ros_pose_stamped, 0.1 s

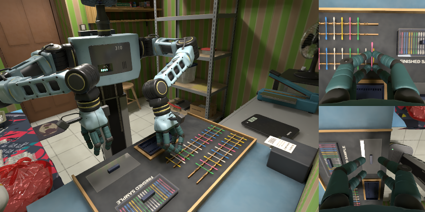R 490 -192 145, 0 0 -100, -98 -21 0, 26, tips 19 -21 131, 19 21 131, -19 21 131, -19 -21 131. L 571 41 82, 37 8 -92, 22 -98 0, 0, tips 19 7 131, 19 -6 130, -19 -9 131, -19 8 131. Base. Camera 986 -249 492, -78 45 -43, 51 86 -4
right_pose: {position: {x: 0.4896, y: -0.1917, z: 0.1450}, orientation: {x: 0.777, y: -0.629, z: -0.001, w: 0.001}}
right_gripper: {position: 0.0258}
right_thumb: {thumb_x: 0.0186, thumb_y: -0.0211, thumb_z: 0.1309}
right_index: {index_x: 0.0186, index_y: 0.0209, index_z: 0.1312}
right_middle: {middle_x: -0.0186, middle_y: 0.0210, middle_z: 0.1312}
right_ring: {ring_x: -0.0186, ring_y: -0.0209, ring_z: 0.1312}
left_pose: {position: {x: 0.5708, y: 0.0412, z: 0.0818}, orientation: {x: -0.975, y: -0.106, z: -0.193, w: 0.022}}
left_gripper: {position: 0.0000}
left_thumb: {thumb_x: 0.0186, thumb_y: 0.0069, thumb_z: 0.1306}
left_index: {index_x: 0.0186, index_y: -0.0065, index_z: 0.1303}
left_middle: {middle_x: -0.0186, middle_y: -0.0085, middle_z: 0.1312}
left_ring: {ring_x: -0.0186, ring_y: 0.0082, ring_z: 0.1311}
base: {forward: 0.0000, left: 0.0000, turn_left: 0.000}

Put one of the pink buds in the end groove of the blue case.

right_pose: {position: {x: 0.4897, y: -0.1917, z: 0.1450}, orientation: {x: 0.777, y: -0.629, z: -0.001, w: 0.001}}
right_gripper: {position: 0.0263}
right_thumb: {thumb_x: 0.0186, thumb_y: -0.0214, thumb_z: 0.1310}
right_index: {index_x: 0.0186, index_y: 0.0211, index_z: 0.1312}
right_middle: {middle_x: -0.0186, middle_y: 0.0213, middle_z: 0.1312}
right_ring: {ring_x: -0.0186, ring_y: -0.0211, ring_z: 0.1312}
left_pose: {position: {x: 0.5119, y: 0.0121, z: 0.0847}, orientation: {x: -0.984, y: -0.107, z: -0.144, w: 0.016}}
left_thumb: {thumb_x: 0.0186, thumb_y: 0.0046, thumb_z: 0.1293}
left_index: {index_x: 0.0186, index_y: -0.0030, index_z: 0.1292}
left_middle: {middle_x: -0.0186, middle_y: -0.0034, middle_z: 0.1292}
left_ring: {ring_x: -0.0186, ring_y: 0.0032, ring_z: 0.1291}
base: {forward: 0.0000, left: 0.0001, turn_left: 0.000}
